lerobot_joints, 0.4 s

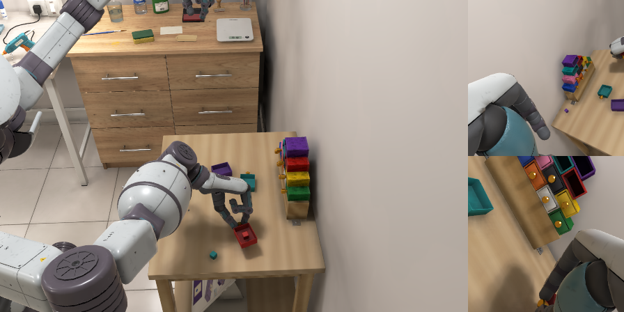R joints 147 32 -110 115 49 -81 69, 786 -67 861, 22 -40 -89, 96 24 13, 1, tips 21 42 153, 24 71 155, 9 55 80. L joints 152 70 -71 87 107 -95 -10, 685 471 1209, 0 0 -100, -81 59 0, 12, tips 21 -36 153, 23 -81 155, 9 -54 93. Torso joints 238. Base. Camera 744 -831 1834, 3 72 -69, 100 -5 -1
{"right_j1.pos": 146.8, "right_j2.pos": 32.2, "right_j3.pos": -110.4, "right_j4.pos": 115.4, "right_j5.pos": 48.7, "right_j6.pos": -81.5, "right_j7.pos": 69.1, "right_grip.pos": 1, "right_thumb_x.pos": 21.1, "right_thumb_y.pos": 42.1, "right_thumb_z.pos": 153.2, "right_index_x.pos": 24.3, "right_index_y.pos": 71.2, "right_index_z.pos": 154.7, "right_middle_x.pos": 8.7, "right_middle_y.pos": 55.1, "right_middle_z.pos": 80.4, "left_j1.pos": 152.2, "left_j2.pos": 69.6, "left_j3.pos": -71.4, "left_j4.pos": 87.3, "left_j5.pos": 106.6, "left_j6.pos": -94.9, "left_j7.pos": -10.3, "left_grip.pos": 10, "left_thumb_x.pos": 21.1, "left_thumb_y.pos": -35.5, "left_thumb_z.pos": 153.2, "left_index_x.pos": 23.0, "left_index_y.pos": -80.8, "left_index_z.pos": 154.8, "left_middle_x.pos": 8.8, "left_middle_y.pos": -54.4, "left_middle_z.pos": 92.9, "t1.pos": 237.7, "forward.pos": 0.0, "left.pos": 0.0, "turn_left.pos": 0.0}

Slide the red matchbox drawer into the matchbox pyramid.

{"right_j1.pos": 148.9, "right_j2.pos": 35.9, "right_j3.pos": -109.1, "right_j4.pos": 116.0, "right_j5.pos": 49.7, "right_j6.pos": -62.2, "right_j7.pos": 49.9, "right_grip.pos": 0, "right_thumb_x.pos": 23.1, "right_thumb_y.pos": 51.0, "right_thumb_z.pos": 151.2, "right_index_x.pos": 25.3, "right_index_y.pos": 64.2, "right_index_z.pos": 152.7, "right_middle_x.pos": 8.8, "right_middle_y.pos": 56.1, "right_middle_z.pos": 79.4, "left_j1.pos": 152.2, "left_j2.pos": 69.6, "left_j3.pos": -71.4, "left_j4.pos": 87.3, "left_j5.pos": 106.5, "left_j6.pos": -94.8, "left_j7.pos": -10.4, "left_grip.pos": 10, "left_thumb_x.pos": 21.1, "left_thumb_y.pos": -35.5, "left_thumb_z.pos": 153.2, "left_index_x.pos": 22.6, "left_index_y.pos": -81.3, "left_index_z.pos": 154.7, "left_middle_x.pos": 8.1, "left_middle_y.pos": -54.3, "left_middle_z.pos": 92.3, "t1.pos": 237.9, "forward.pos": 0.0, "left.pos": 0.1, "turn_left.pos": 0.0}
